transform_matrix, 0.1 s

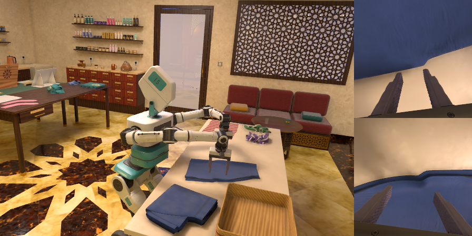R 571 18 64, -7 19 -98, -94 -35 0, 92. L 483 265 82, 0 0 -100, -94 -35 0, 46. Base. Camera 1102 -1353 857, -51 81 -30, 84 54 5
right matrix: 0.337 -0.939 -0.075 0.571 -0.918 -0.345 0.193 0.018 -0.207 0.003 -0.978 0.064; gripper: 0.092
left matrix: 0.347 -0.938 0.000 0.483 -0.938 -0.347 0.001 0.265 -0.001 -0.001 -1.000 0.082; gripper: 0.046
base: 0.000 0.000 0.000

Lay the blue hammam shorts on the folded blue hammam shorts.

right matrix: 0.337 -0.938 -0.075 0.571 -0.918 -0.346 0.193 0.018 -0.207 0.003 -0.978 0.064; gripper: 0.090
left matrix: 0.346 -0.938 0.002 0.483 -0.938 -0.346 0.003 0.265 -0.002 -0.002 -1.000 0.082
